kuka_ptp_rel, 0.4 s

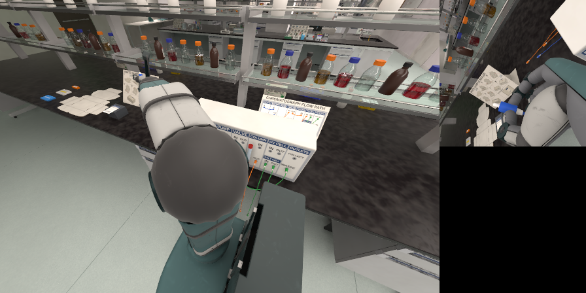R joints 38 -13 118 2 120, 505 -315 1331, 99 -11 5, -6 -82 -56, 1, tips 17 35 106, 20 57 108, 7 45 63. Torso joints 606. Base. Head -66 46. Camera -26 99 1559, 29 -64 -72, -91 -41 0

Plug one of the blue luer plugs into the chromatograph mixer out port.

PTP_REL {A1 -0.04, A2 0.08, A3 -0.05, A4 -0.01, A5 0.00}
GRIP(0.3)
SET_base({forward 0.3, left 0.0, turn_left 0.03})
